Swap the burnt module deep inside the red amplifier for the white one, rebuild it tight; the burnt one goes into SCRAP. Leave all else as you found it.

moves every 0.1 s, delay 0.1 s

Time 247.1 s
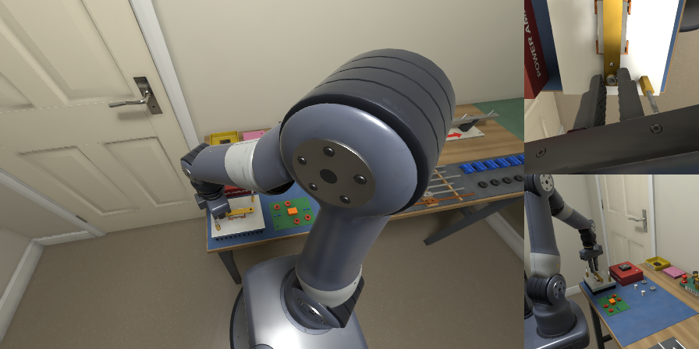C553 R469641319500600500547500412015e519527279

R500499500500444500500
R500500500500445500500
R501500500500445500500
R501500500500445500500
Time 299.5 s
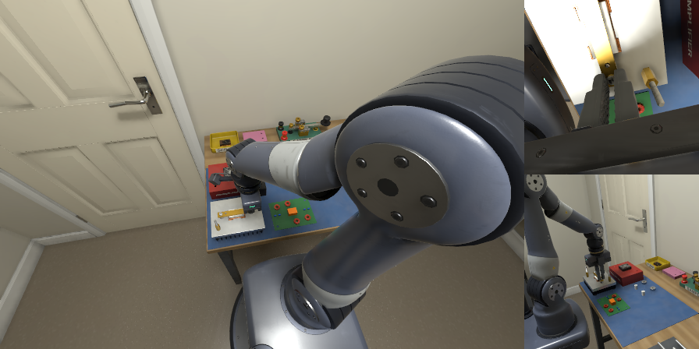C553 R491642323500600500489500599009e529525273

R500500500500556501500
R500500500500552501510
R500500500500532500506
R500500500500512500500
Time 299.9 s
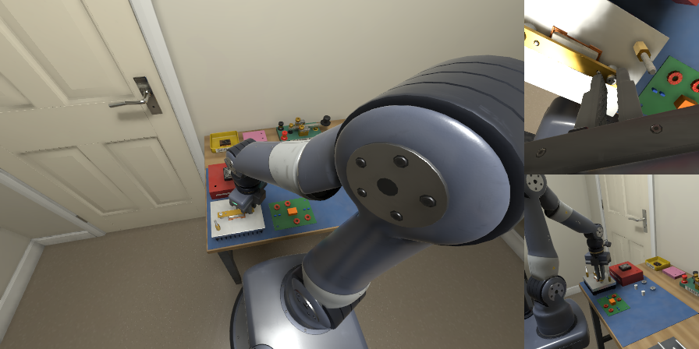C553 R491642323500600500561500579015e529525273

hold
hold
hold
R501499500500477500500
R501499500500453500500
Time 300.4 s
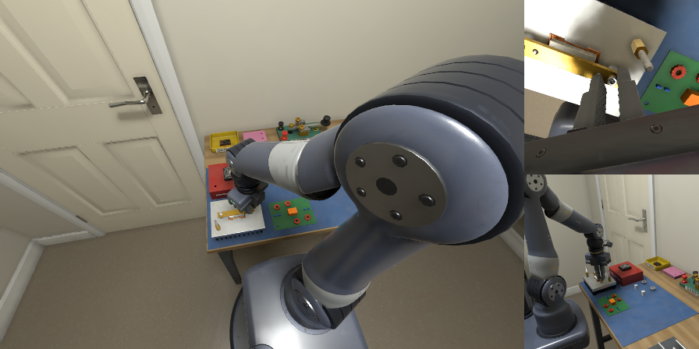C553 R491642323500600500561500579015e529525273

R501500500500445500500
R501500500500445500500
R501500499500445500500
R500500499500444500500
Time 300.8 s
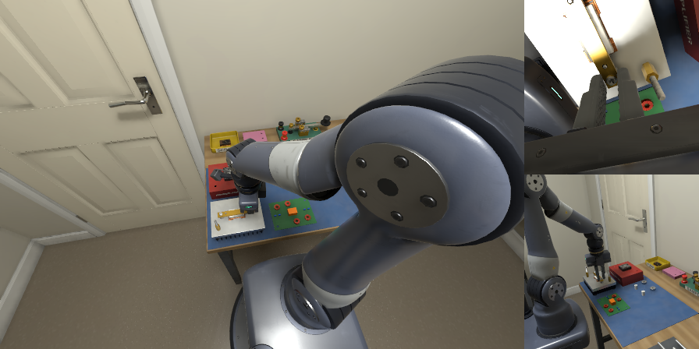C553 R491642323500600500495500600015e529525273

R500500500500444500500
R501499500500445499500
R501499500500444499500
R500500500500444500500
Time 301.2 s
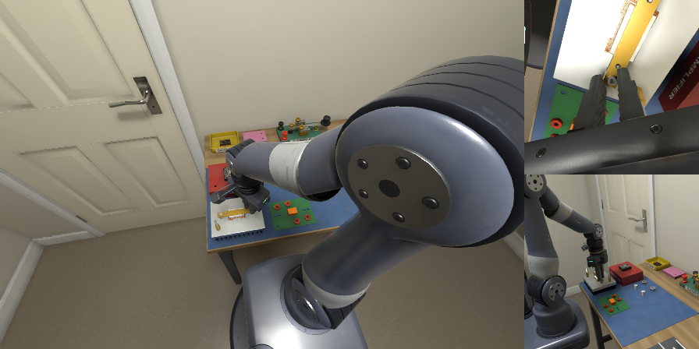C553 R491642323500600500423500564015e529525273

R500500500499445500500
R501500500499445500500
R501500500500444500500
R501500500500444500500
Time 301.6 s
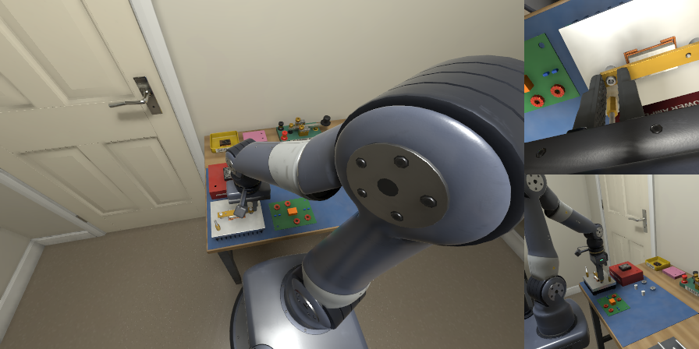C553 R491642323500600500403500475015e529525273

R500499500500444500500
R500499500500445500500
R501500500500445499500
R501500500500444499500
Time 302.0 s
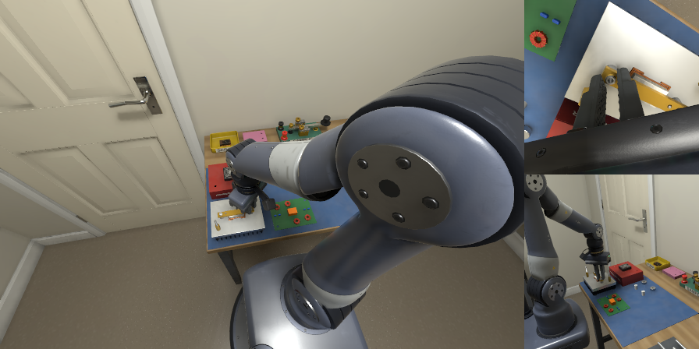C553 R491642323500600500453500412015e529525273

R501500500500444500500
R501500500500444500500
R501500500500444500500
R500499500500445500500
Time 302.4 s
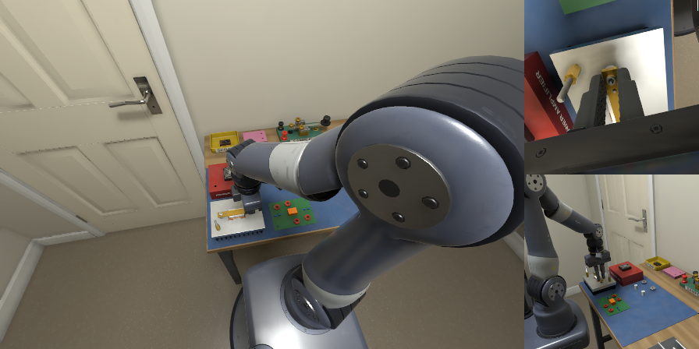C553 R491642323500600500525500403015e529525273

R500499500500445500500
R500500500500444499500
R501500500500444499500
R501500500500444500500
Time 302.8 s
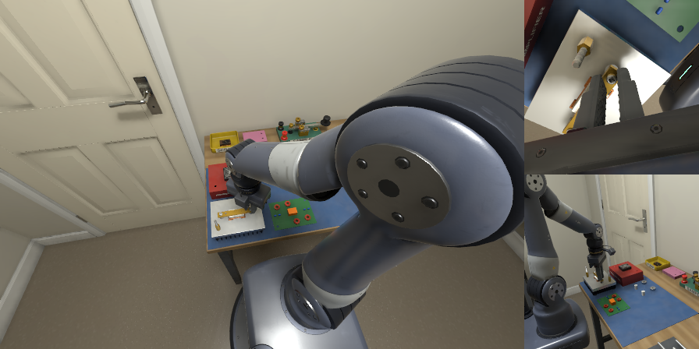C553 R491642323500600500593500463015e529525273

R501500500499445500500
R501500500499449500500
R500499500500467500500
hold
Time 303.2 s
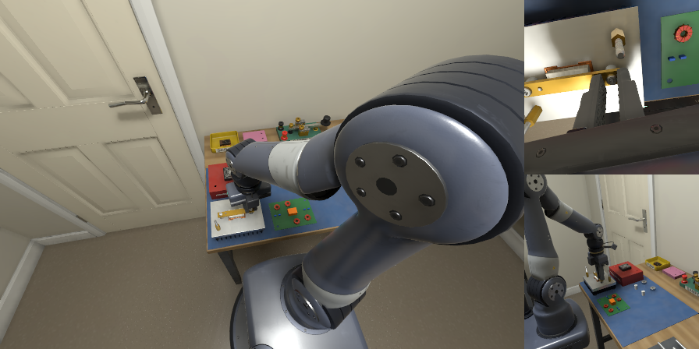C553 R491642323500600500593500537015e529525273

hold
R501500500500500500485
hold
hold
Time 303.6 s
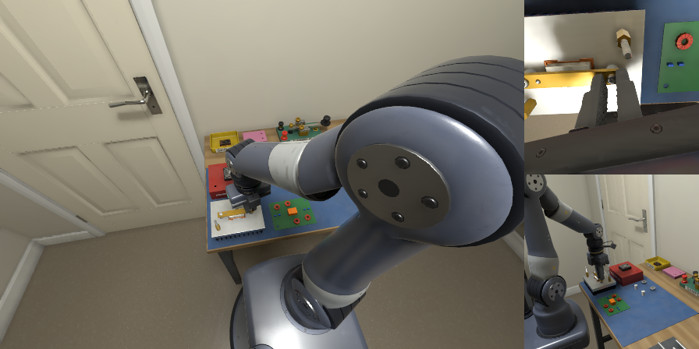C553 R491642323500600500591500542010e529525273

R500500500
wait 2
R500500500500523500500
R500500500500546501500
R500500500500555501500
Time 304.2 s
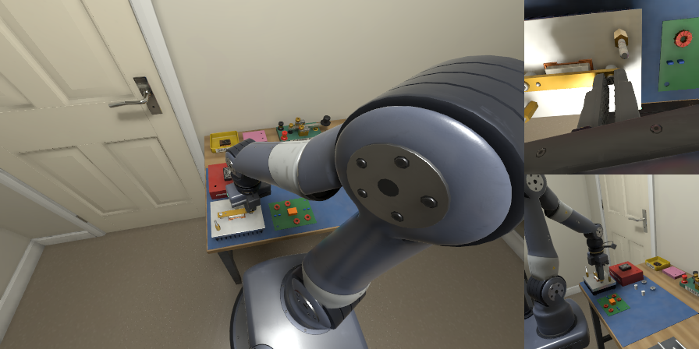C553 R491642323500600500596500529009e529525273

R500500500500555500500
R500500500500556500500
R500500500501556500500
R500500500501556500500
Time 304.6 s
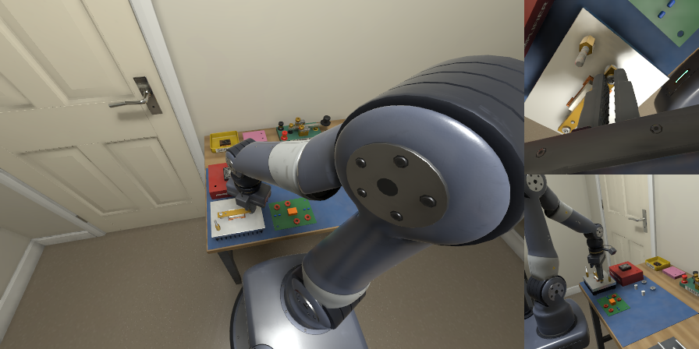C553 R491642323500600500591500459009e529525273

R500500499500555501500
R500500499500556501500
R500500499500556501500
R500500499500556500500
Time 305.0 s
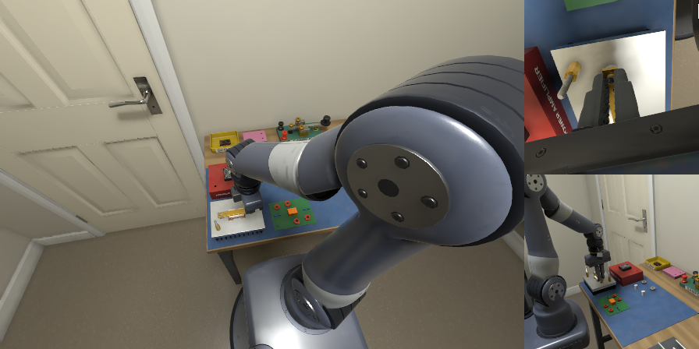C553 R491642323500600500520500402009e529525273

R500500499500555500500
R500500499500556501500
R500500499500556501500
R500500499500556501500
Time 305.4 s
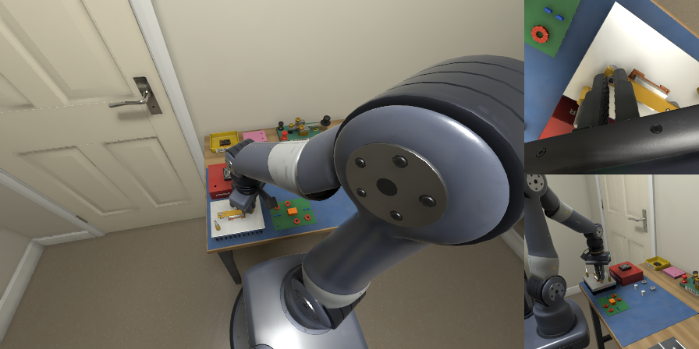C553 R491642323501600500450500413009e529525273

R500500499500556501500
R500500499500556501500
R500500499500556501500
R500500499500556501500
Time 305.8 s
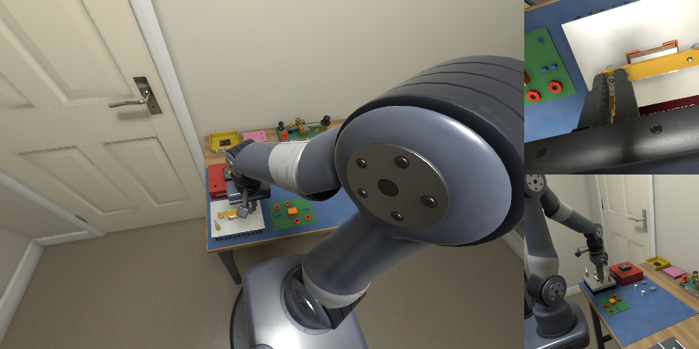C553 R491642323500600500401500489009e529525273

R500500500500556501500
R500500500500555501500
R500500500500556501500
R500500500500556501500
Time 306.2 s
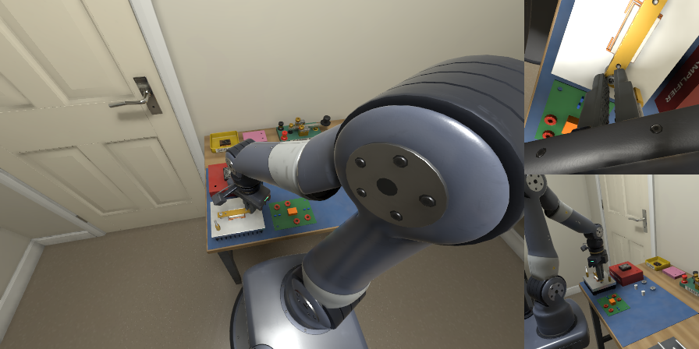C553 R491642323500600500419500558009e529525273

R500500500500556501500
R500500500501556500500
R500500500501556500500
R500500500501555501500
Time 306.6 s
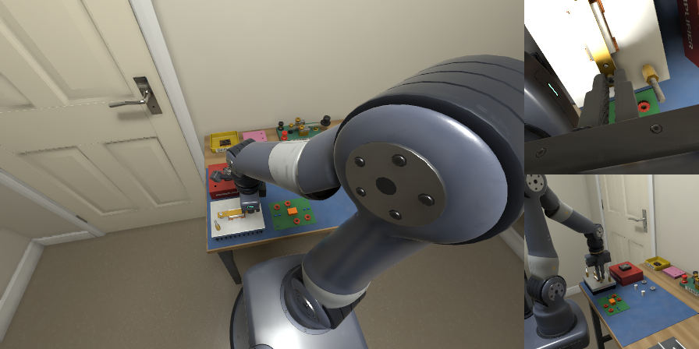C553 R491642323500600500489500599009e529525273

R500500500500552501510
R500500500500532500506
R500500500500512500500
hold
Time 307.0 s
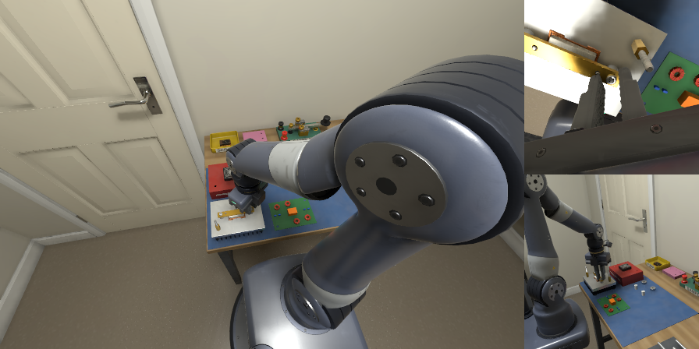C553 R491642323500600500563500577015e529525273

hold
hold
R501500500500477500500
R501500500500455500500
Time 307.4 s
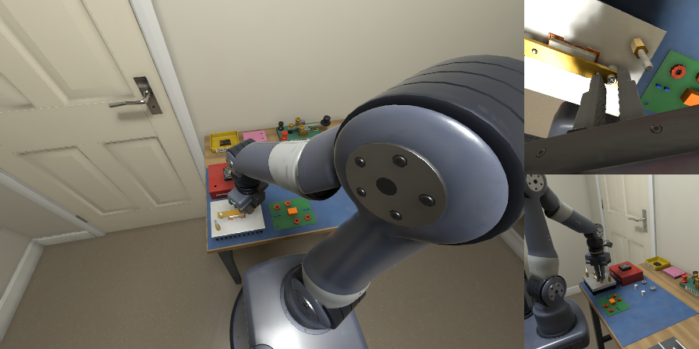C553 R491642323500600500565500576015e529525273

R501500500500447500500
R500499500500448500500
R500499500500448500500
R500500500500446500500
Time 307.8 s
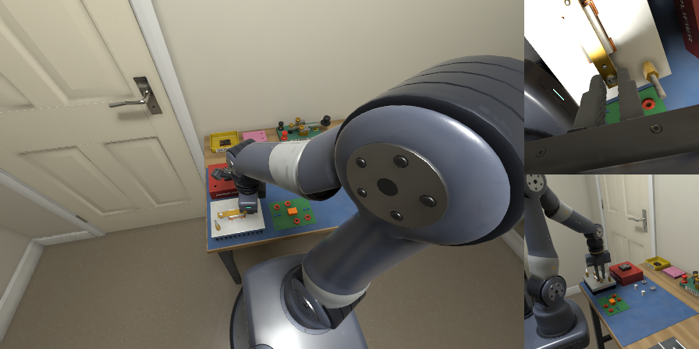C553 R491642323500600500499500600015e529525273

R501500500500447500500
R501500499500446500500
R501499500500446500500
R500499500500447499500
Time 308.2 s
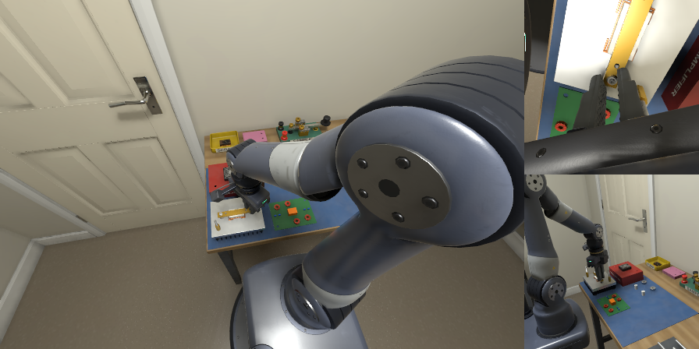C553 R491642323500600500421499561015e529525273

R500500500500447499500
R500500500499450500500
R501500500499469500500
R501500500500489500500
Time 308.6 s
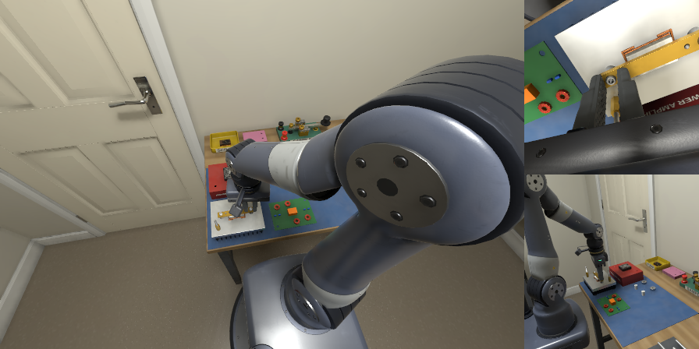C553 R491642323500600500400500492015e529525273

hold
R500500500500500500485
hold
hold
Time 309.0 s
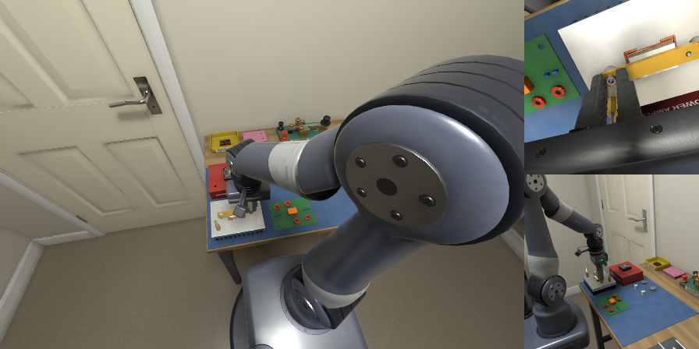C553 R491642323500600500401500487012e529525273

R500500500
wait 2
R500500500500520500500
R500500500500539501500
R501500500501546501500
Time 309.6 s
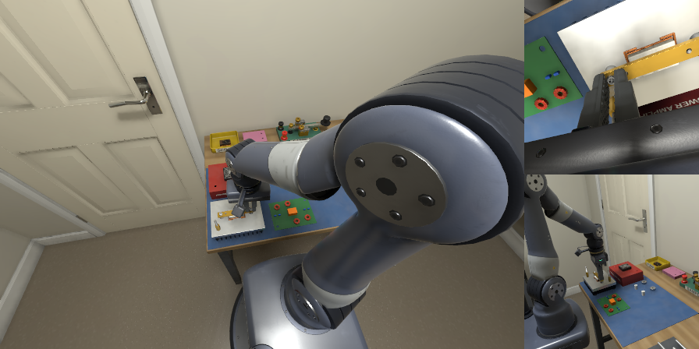C553 R491642323500600500400500499009e529525273

R501500500501547500500
R501500500500546500500
R501500500500546500500
R501500500500547500500
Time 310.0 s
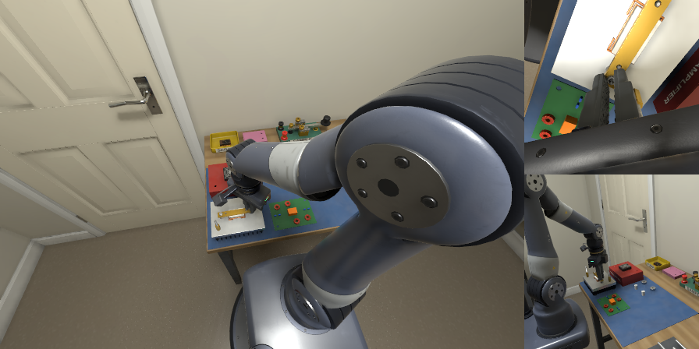C553 R491642323500600500422500563009e529525273

R501500500500546500500
R501500500500547500500
R501500499500547500500
R501500499500547500500
